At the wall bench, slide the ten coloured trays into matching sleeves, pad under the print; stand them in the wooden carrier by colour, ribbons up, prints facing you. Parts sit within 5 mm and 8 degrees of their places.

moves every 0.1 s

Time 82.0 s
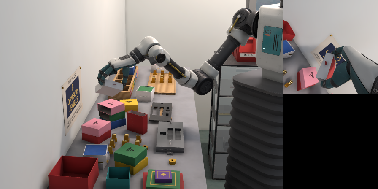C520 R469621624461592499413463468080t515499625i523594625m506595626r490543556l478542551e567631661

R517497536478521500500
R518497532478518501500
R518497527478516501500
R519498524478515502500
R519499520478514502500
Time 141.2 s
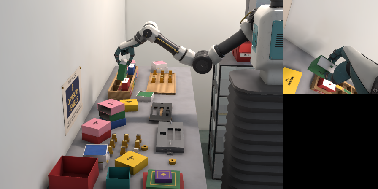C520 R476625727484598509402483509031t515524624i524570625m507570625r490542556l478542551e575617697

hold
hold
R501498499
hold
B500496500
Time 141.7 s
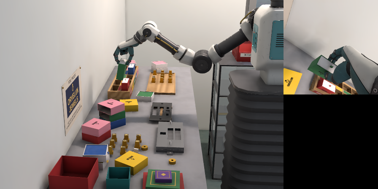C520 R476625727483598509402483509031t515524624i524570625m507570625r490542556l478542551e575617697

B500489500
B500481500
B500474499
B499467499
B499461500
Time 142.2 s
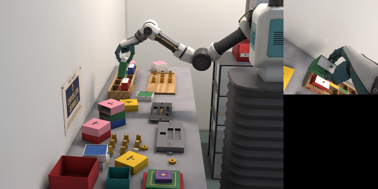C520 R477625740484598509402483509031t515524624i524570625m507570625r490542556l478542551e576617708

B499455500
B500452500
B500449500
B499447500
Rt502514497i500493499m499492497r500501500 B499445500
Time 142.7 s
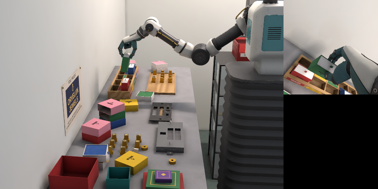C520 R480625767484598509402483509031t515524624i524570625m507570625r490542556l478542551e579617734

B499445500
B499446499
B499450499
B500453500
B500458500
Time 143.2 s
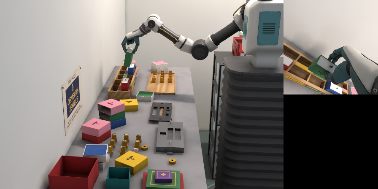C520 R483625794483598509402483509031t516524624i524570625m506570625r490543556l478542551e582617761

B499463500
B499469500
B500476500
B500483500
B500491500
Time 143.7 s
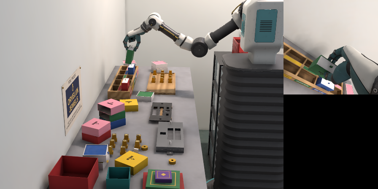C520 R485625807483598509402483509031t516524624i524570625m506570625r490543556l478542551e583617777

hold
Rt500514497
hold
hold
hold
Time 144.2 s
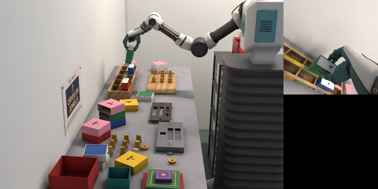C520 R485625807483598509402483509031t516524624i524570625m506570625r490543556l478542551e583617777

hold
hold
hold
hold
R501503498
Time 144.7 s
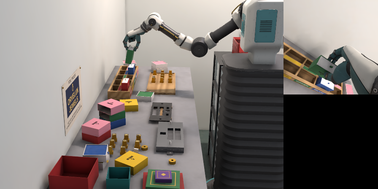C520 R485625807483598509402483509031t515524624i524570625m506570625r490543556l478542551e583617778

R501509499
R501513499
R501511498
R501510497500499500500
R501511497
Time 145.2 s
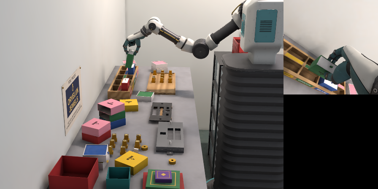C520 R485632807484598509402483508031t515524624i524570625m506570625r490543556l478542551e585619777

R501512498
R501512498
R501511498
R501510498500500500500
R501511498
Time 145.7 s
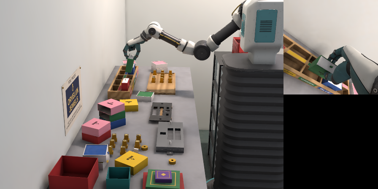C520 R485639806484598508402483508031t515524624i524570625m506570625r490543556l478542551e587621776

R501511498500499499500
R501512498
R501511498
R501510498
R501508499
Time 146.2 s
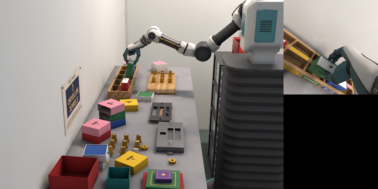C520 R485646806485598508402484508031t515524624i524570625m506570625r490543556l478542551e588623776

R501507499
R501506499
R501503497
R503501496
R503499496500500499500
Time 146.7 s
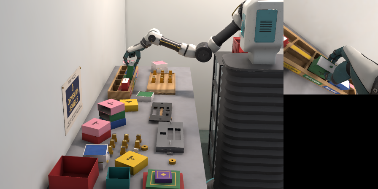C520 R485649805485599508402484508031t515524624i524570625m506570625r490543556l478542551e589624775

R501499497499500498500
R498500498498500496500
R496502500498500494500
R494504503497500492500
R493506504495499492500
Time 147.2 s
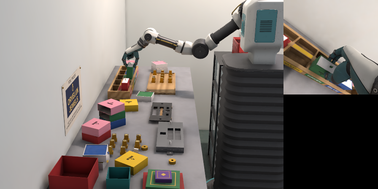C520 R483651806495600504400495508031t515524625i524570625m506570625r490543556l478542551e584619775

R494510504495500493500
R496512503496500495500
R499513502
R501511501
R501509500500500500500
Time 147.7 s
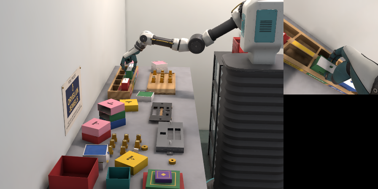C520 R482659807501600499400501508031t515524625i524570625m506570625r490543556l478542551e579612777

R501506499
hold
hold
R501498499
hold
hold
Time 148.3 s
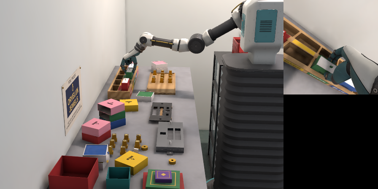C520 R482660807501600499400501508031t515524625i524570625m506570625r490543556l478542551e579611777

hold
hold
R502497498
Rt500515496i498493498m500493498
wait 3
Rt500507499i500497500m500497499
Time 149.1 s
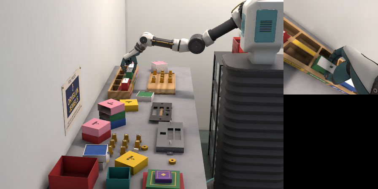C520 R482660807501600499400501508031t515524624i523570625m506570625r490543556l478542551e579612777

Rt501500500i501500500m500499500
Rt500498500i500502500m500502500
Rt500496500i500504500m500504500
Rt500494500i500506500m500506500r500499502l500499501
Rt500495500i500504500r500497503l501497503
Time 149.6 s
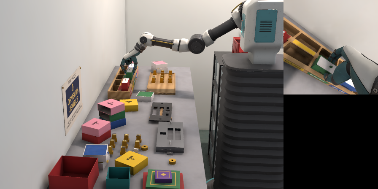C520 R482660807501600499400501508040t515520625i523574625m506574625r490543556l478542551e579612777

Rt500497500m500502500r500498506l500499504
Rr500499504l500499503
R501493499l501499506
R501485499r500500502
R503477502500503500500t500489500i500512500m500512500r500500502
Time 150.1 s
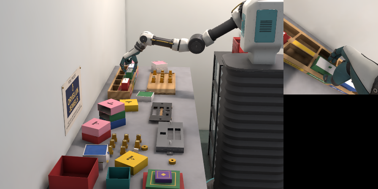C520 R482658807501600499400501508045t515517625i523576625m506576625r490540562l479539558e579612777

R506474506501509500500t500477500i500524500m500524500r500500502
R511476511501517499500t500473499i500527499m500528500r500500502
R515481516501525499500r500500502
R518485521502531499500r500500502
R519489524502534498500
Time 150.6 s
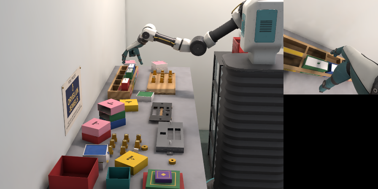C520 R487647814502600500409502541096t515489623i523606624m506606625r490540565l479539559e582615777

R519492524502534498500
R519493524502534498500
R520495523502534498500
R520495523503534498500
R519496523503533498500
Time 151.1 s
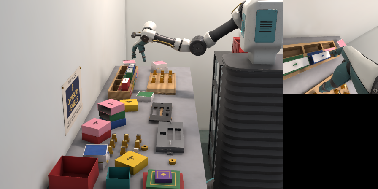C520 R497645827505600501449502586096t515488623i523606624m506607625r490540566l479539559e581614777

R517497521502531499500
R515498518502526499500
R511498512501518499500
R507498507501511499500
hold
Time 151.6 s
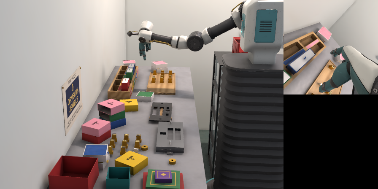C520 R503645836507600501487500599096t515488623i523606624m506607625r490540566l479539559e577608779

R502498499
R502498498500500500500
hold
R501498499
B500501501
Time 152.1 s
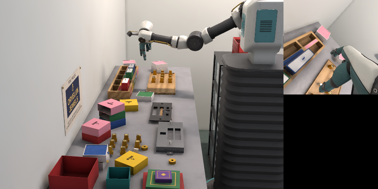C520 R504645836507600501488500599096t515488623i523606624m506607625r490540566l479539559e577608779

B501505508
B502512520
B503520532
B504527544
B505533554
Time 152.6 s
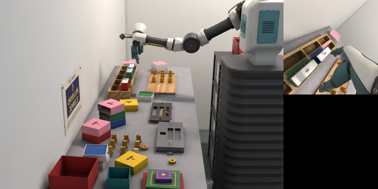C520 R489645811507600501477500597096t515488623i523606624m506607625r490540566l479539559e570608765

B506539563
B506543571
B506545575
B506548579
B506549579
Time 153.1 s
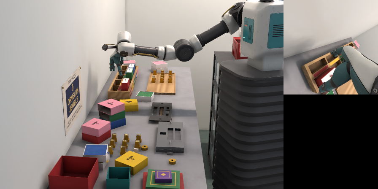C520 R464645742506600503452500588096t515488623i523606624m506607625r490540566l479539559e554608721

B506547577
B506545573
B506541568
B505537561
B504532553
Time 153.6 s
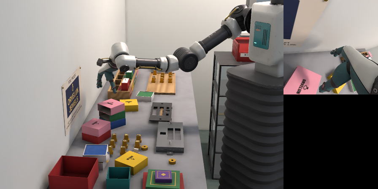C520 R458645673505600505431500573096t515488623i523606624m506607625r490540566l479539559e551608675

B504525540
B503518529
B502510517
hold
hold
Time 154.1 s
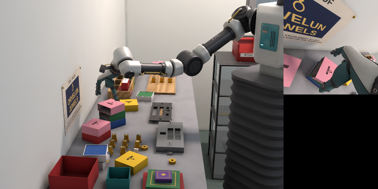C520 R460645653505600506426500567096t515488623i523606624m506607625r490540566l479539559e553608658

hold
hold
hold
R502497498
hold
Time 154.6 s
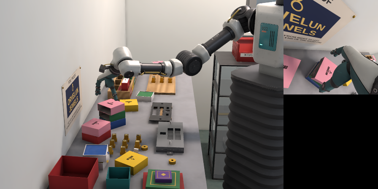C520 R460645653505600505426500567096t515488623i523606624m506607625r490540566l479539559e553608658

R501500502
R500507503
R500515503
R500519502
R501520500
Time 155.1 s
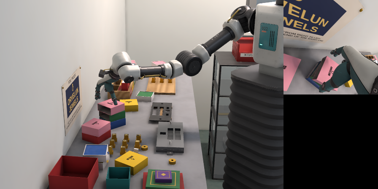C520 R459651655505600505426500567096t515488623i523606624m506607625r490540566l479539559e553609659

R502517500
R502513500
R502506500
hold
hold
Rt500510502i500493501m500493500
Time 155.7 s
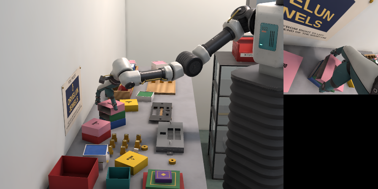C520 R459657654505600505426500567096t515488623i523606624m506607625r490540566l479539559e553609659

Rt500508502i500496501m500499500
Rt500512502i500497501m500496500r500500499l500501499
Rt500504500i500495500m500495500r500500501l500501500
Rt500499500i500497500m500495500
Rt500499500i501500500m501500500r500500501l500500501
